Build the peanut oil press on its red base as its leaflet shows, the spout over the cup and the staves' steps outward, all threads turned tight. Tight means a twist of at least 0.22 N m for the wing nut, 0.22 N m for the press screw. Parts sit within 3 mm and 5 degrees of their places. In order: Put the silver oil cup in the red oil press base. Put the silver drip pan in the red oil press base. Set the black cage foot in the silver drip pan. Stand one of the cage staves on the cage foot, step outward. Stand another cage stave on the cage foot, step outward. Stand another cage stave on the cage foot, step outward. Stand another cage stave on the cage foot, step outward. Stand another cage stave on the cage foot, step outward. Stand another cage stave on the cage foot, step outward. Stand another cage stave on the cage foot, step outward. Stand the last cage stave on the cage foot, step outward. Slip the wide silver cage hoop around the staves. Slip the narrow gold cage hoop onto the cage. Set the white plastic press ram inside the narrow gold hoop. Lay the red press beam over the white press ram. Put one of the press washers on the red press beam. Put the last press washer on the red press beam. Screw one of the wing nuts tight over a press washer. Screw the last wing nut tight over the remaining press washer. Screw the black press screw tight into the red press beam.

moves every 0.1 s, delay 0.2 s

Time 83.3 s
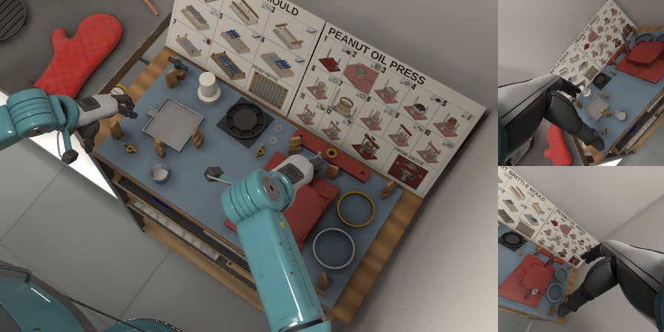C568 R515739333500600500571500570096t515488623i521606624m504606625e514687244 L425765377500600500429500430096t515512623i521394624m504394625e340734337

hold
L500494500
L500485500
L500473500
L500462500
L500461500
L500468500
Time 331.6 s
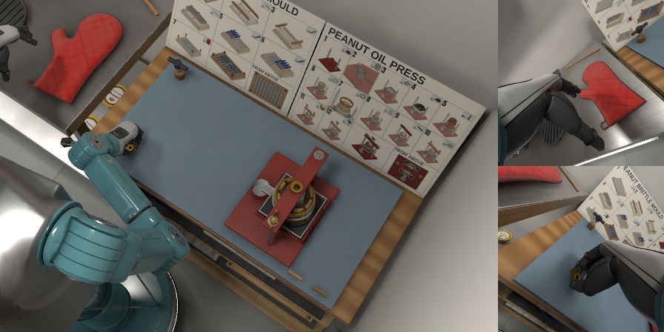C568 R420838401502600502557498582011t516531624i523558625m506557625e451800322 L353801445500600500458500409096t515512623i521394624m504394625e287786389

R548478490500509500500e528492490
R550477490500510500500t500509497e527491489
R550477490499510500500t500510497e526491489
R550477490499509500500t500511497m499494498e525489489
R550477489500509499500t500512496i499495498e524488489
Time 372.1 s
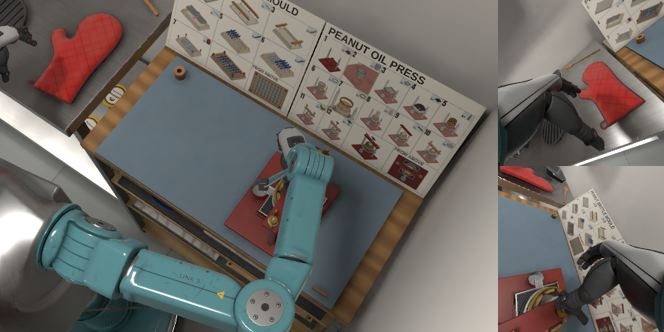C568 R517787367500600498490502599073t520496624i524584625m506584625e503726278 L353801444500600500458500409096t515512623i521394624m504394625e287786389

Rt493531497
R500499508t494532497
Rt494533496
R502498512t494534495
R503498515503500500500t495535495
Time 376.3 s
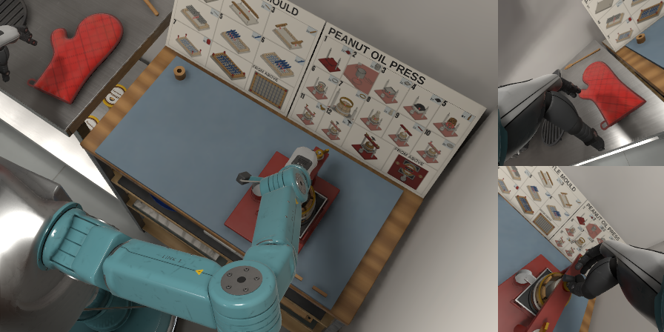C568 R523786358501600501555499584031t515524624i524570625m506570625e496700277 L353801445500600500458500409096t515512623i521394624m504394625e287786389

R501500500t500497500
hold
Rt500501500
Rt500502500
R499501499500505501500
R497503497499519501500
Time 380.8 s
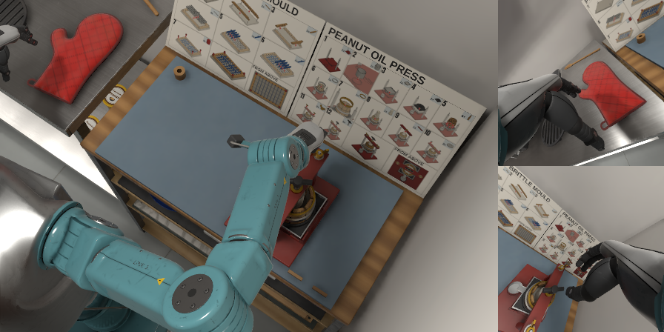C568 R522755357501600500567499574046t515516624i524577625m507577625e484685273 L353801445500600500458500409096t515512623i521394624m504394625e287786389

done
